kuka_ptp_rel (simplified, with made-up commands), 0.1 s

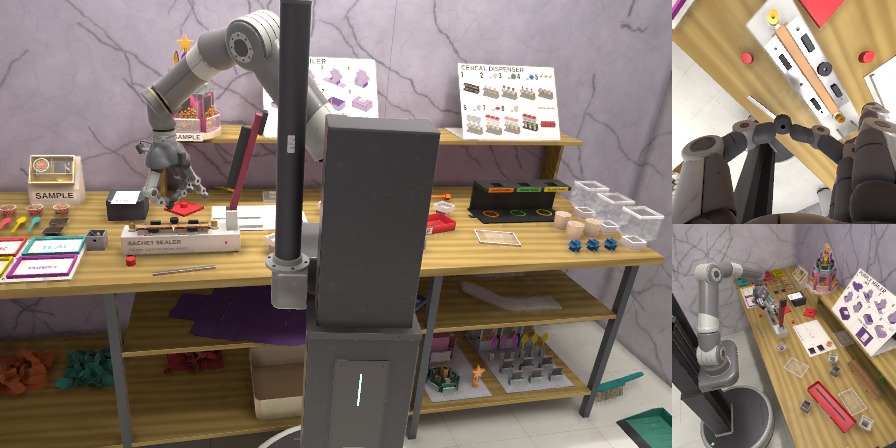R joints -77 34 -26 93 -4 68 61, 375 486 184, 2 -3 -100, 84 -54 3, 16, tips 0 -22 158, 30 108 171, 0 17 160, -30 102 174. Torso joints 734. Base. Camera -1008 149 739, 91 -8 -40, -6 -100 7

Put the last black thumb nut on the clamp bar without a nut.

PTP_REL {A1 2.36, A2 0.40, A3 2.42, A4 -0.46, A5 -0.62, A6 -0.98, A7 -7.91}
GRIP(0.7)
